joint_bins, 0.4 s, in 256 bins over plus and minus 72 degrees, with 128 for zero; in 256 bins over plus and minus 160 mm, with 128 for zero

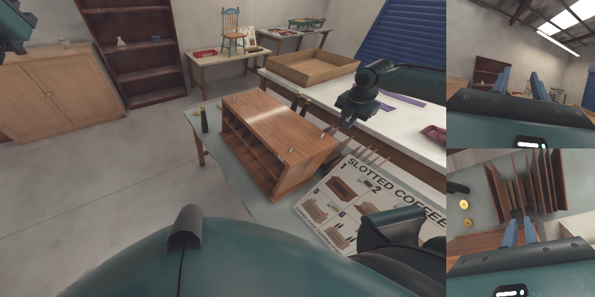R joints 109 72 -119 80 79 -77 82, 480 -569 284, 10 -31 -95, -95 -31 0, 15. L joints 72 68 -53 129 -11 -50 86, 521 260 667, 89 -9 46, -10 -100 0, 42. Torso joints 381. Base. Head -11 47. Camera 107 -15 648, 67 -13 -73, -18 -98 0

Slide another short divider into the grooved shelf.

111 128 126 106 134 151 111 35 128 128 128 128 128 128 128 97 128 128 128 128 128 128
